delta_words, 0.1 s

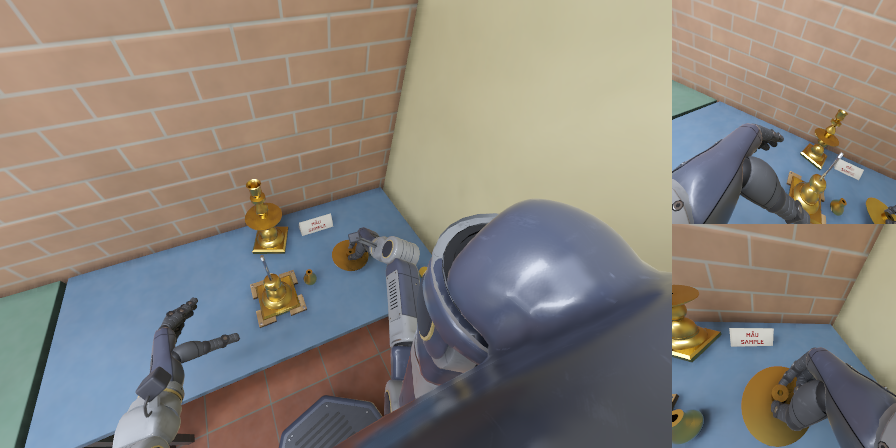R 48 689 458, -46 89 4, 8 0 100, 10, tips 15 28 124, 16 63 126, 6 44 68, -10 40 60, -21 39 55. L -244 520 183, 43 55 72, 84 6 -54, 96, tips 15 12 123, 21 -106 124, 4 -106 125, -13 -107 122, -28 -104 102. Base. Camera 762, 0 77 64, 100 0 0

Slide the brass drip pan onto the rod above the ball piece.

R left 20 up 43 near 11 ccw 6 close 10t502519494i503481493m500500497r500501497l500501498 L near 1 tipaway 0 B500500500
